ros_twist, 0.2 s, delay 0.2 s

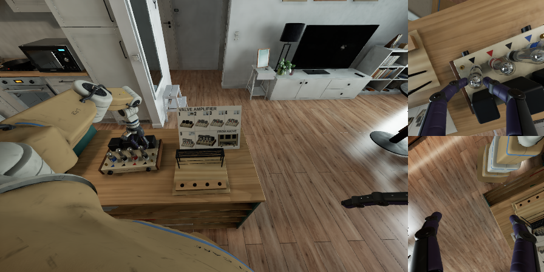R 318 -257 1278, 0 0 -100, 0 100 0, 126, tips 0 -74 146, 0 74 147. L 343 587 987, -14 -5 -99, -27 96 -1, 25, tips 0 21 146, 0 -21 147. Base. Head 29 46. Camera 86 40 1584, 61 33 -72, 48 -88 0

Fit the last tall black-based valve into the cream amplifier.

right_twist: {linear: {x: 0.000, y: 0.000, z: 0.000}, angular: {x: 0.00, y: 0.00, z: 0.00}}
right_gripper: {position: 0.126}
right_thumb: {thumb_x: 0.000, thumb_y: 0.000, thumb_z: 0.000}
right_index: {index_x: 0.000, index_y: 0.000, index_z: 0.000}
left_twist: {linear: {x: -0.001, y: 0.000, z: -0.021}, angular: {x: 0.00, y: 0.00, z: 0.00}}
left_gripper: {position: 0.011}
left_thumb: {thumb_x: 0.000, thumb_y: 0.000, thumb_z: 0.000}
left_index: {index_x: 0.000, index_y: 0.000, index_z: 0.000}
cmd_vel: {linear: {x: 0.000, y: 0.000}, angular: {z: 0.00}}
head: {pan: 0.00, tilt: 0.00}
